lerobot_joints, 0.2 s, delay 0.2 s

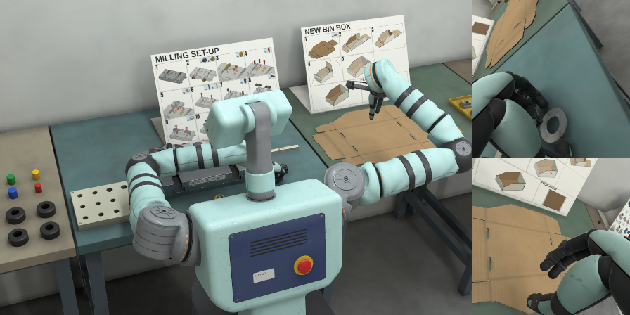R joints 131 126 -85 122 -141 118 -156, 417 -496 203, 0 0 -100, 69 -72 0, 28, tips 13 19 105, 20 59 105, 6 60 105. L joints 97 19 -68 103 81 -78 57, 414 -179 -2, 0 0 -100, -34 94 0, 28, tips 13 -12 90, 13 -68 91, 5 -36 62. Torso joints 113. Base. Camera -815 448 1135, 74 -31 -60, -35 -93 4
{"right_j1.pos": 130.6, "right_j2.pos": 126.1, "right_j3.pos": -85.4, "right_j4.pos": 121.5, "right_j5.pos": -140.7, "right_j6.pos": 117.8, "right_j7.pos": -155.7, "right_grip.pos": 35, "right_thumb_x.pos": 12.8, "right_thumb_y.pos": 18.8, "right_thumb_z.pos": 104.6, "right_index_x.pos": 20.2, "right_index_y.pos": 59.3, "right_index_z.pos": 105.4, "right_middle_x.pos": 5.9, "right_middle_y.pos": 59.8, "right_middle_z.pos": 105.5, "left_j1.pos": 97.0, "left_j2.pos": 18.8, "left_j3.pos": -68.3, "left_j4.pos": 102.9, "left_j5.pos": 81.5, "left_j6.pos": -77.7, "left_j7.pos": 57.1, "left_grip.pos": 35, "left_thumb_x.pos": 13.2, "left_thumb_y.pos": -11.6, "left_thumb_z.pos": 90.3, "left_index_x.pos": 13.0, "left_index_y.pos": -67.6, "left_index_z.pos": 91.1, "left_middle_x.pos": 5.3, "left_middle_y.pos": -36.3, "left_middle_z.pos": 62.1, "t1.pos": 112.6, "forward.pos": 0.0, "left.pos": 0.0, "turn_left.pos": 0.0}

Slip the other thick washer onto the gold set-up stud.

{"right_j1.pos": 130.6, "right_j2.pos": 126.1, "right_j3.pos": -85.3, "right_j4.pos": 121.5, "right_j5.pos": -140.7, "right_j6.pos": 117.8, "right_j7.pos": -155.7, "right_grip.pos": 35, "right_thumb_x.pos": 12.9, "right_thumb_y.pos": 18.8, "right_thumb_z.pos": 104.6, "right_index_x.pos": 20.1, "right_index_y.pos": 59.4, "right_index_z.pos": 105.4, "right_middle_x.pos": 5.8, "right_middle_y.pos": 59.9, "right_middle_z.pos": 105.4, "left_j1.pos": 97.3, "left_j2.pos": 18.9, "left_j3.pos": -68.1, "left_j4.pos": 102.9, "left_j5.pos": 81.9, "left_j6.pos": -77.9, "left_j7.pos": 57.2, "left_grip.pos": 24, "left_thumb_x.pos": 14.1, "left_thumb_y.pos": -17.1, "left_thumb_z.pos": 90.3, "left_index_x.pos": 14.2, "left_index_y.pos": -60.7, "left_index_z.pos": 91.2, "left_middle_x.pos": 5.3, "left_middle_y.pos": -36.4, "left_middle_z.pos": 62.2, "t1.pos": 112.6, "forward.pos": 0.0, "left.pos": 0.0, "turn_left.pos": 0.0}
